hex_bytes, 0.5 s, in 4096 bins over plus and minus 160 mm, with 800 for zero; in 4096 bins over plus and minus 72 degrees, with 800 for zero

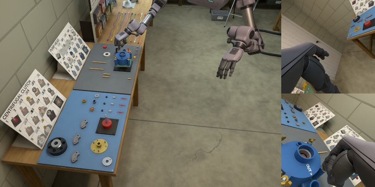R -174 1078 1608, -25 96 -16, -80 -29 -52, 0, tips 21 44 81, 20 44 123, 5 43 74, -11 40 66, -27 38 60. L 452 805 972, 0 94 -33, 77 21 61, 96, tips 15 12 123, 26 -105 124, 5 -106 125, -16 -106 122, -40 -102 103. Base. Camera 1213, 0 70 71, 100 0 0

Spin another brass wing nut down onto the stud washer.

6CA7D1883800800800FFF8008008007F9812808800800800800800800800800800800800800800800800000800800800800800800800800800800800800800800800800800800
